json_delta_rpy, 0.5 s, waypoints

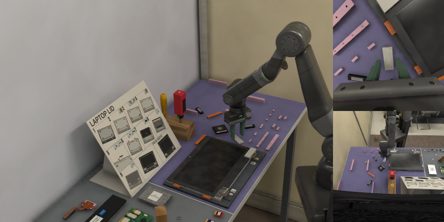R 325 355 33, 0 0 -100, -48 88 0, 37. Base. Camera -1283 527 1142, 85 7 -52, 4 -100 -7

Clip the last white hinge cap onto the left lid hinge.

{"arm": {"position": {"x": -0.2, "y": -0.3, "z": -17.8}, "rotation": {"roll": 0.0, "pitch": 0.0, "yaw": -0.1}}, "base": {"forward": 0.1, "left": 0.1, "turn_left": 0.0}}
